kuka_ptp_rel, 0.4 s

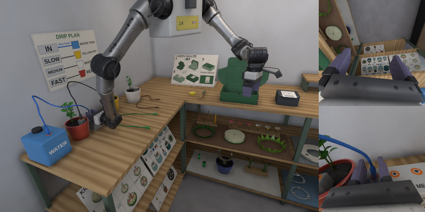R joints -4 54 -102 65 77 -84 15, -227 -543 93, -94 -32 8, -32 95 0, 30. L joints 43 9 -64 85 42 -98 62, 478 -10 221, 0 0 -100, 0 -100 0, 94. Torso joints 602. Camera 755 -914 551, -66 63 -41, 71 70 -6

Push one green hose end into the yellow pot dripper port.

R: PTP_REL {A1 1.77, A2 1.78, A3 0.47, A4 4.26, A5 -0.48, A6 -1.81, A7 1.77}
